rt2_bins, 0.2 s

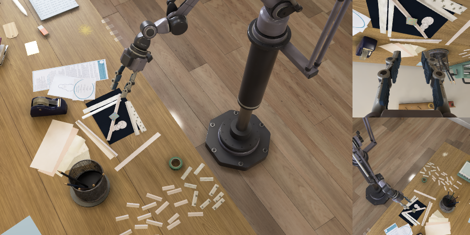R 620 -67 885, 63 18 -75, -27 96 0, 40. Camera 897 744 2051, -28 -44 -85, -85 52 1

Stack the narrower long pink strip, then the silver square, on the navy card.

0 127 127 131 128 128 128 159
